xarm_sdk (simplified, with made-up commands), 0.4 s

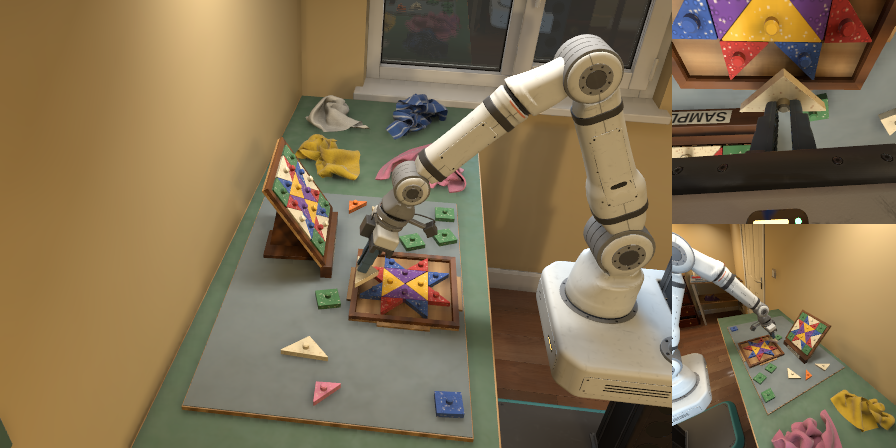R 584 63 85, 37 4 -93, -12 99 -1, 12. Base. Camera 522 1093 925, 10 -81 -58, -99 -13 2
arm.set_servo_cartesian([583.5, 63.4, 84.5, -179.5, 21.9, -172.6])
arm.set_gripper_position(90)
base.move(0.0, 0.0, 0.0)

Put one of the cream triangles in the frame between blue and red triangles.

arm.set_servo_cartesian([573.6, 50.9, 72.3, -179.4, 21.9, -173.3])
arm.set_gripper_position(59)
